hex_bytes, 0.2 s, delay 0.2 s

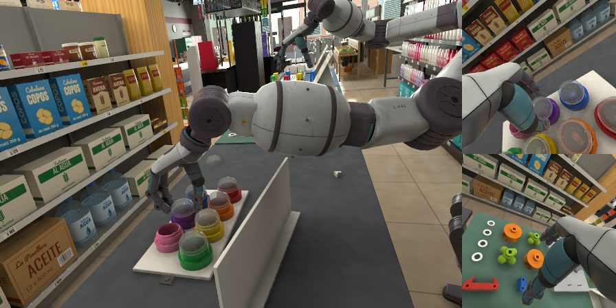R 266 130 1364, 0 100 0, -81 0 59, 119, tips 21 -14 152, 30 130 154, 6 130 155. L -158 342 614, 0 100 0, 96 0 -27, 51, tips 22 -21 154, 30 -93 155, 6 -92 154. Base. Camera 402, -4 35 94, 99 12 0

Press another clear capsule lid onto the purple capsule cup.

8008008008008008000008008008008008008008008008007F9800847800800800BB781A75F7CA8068607E38008367F3800800800
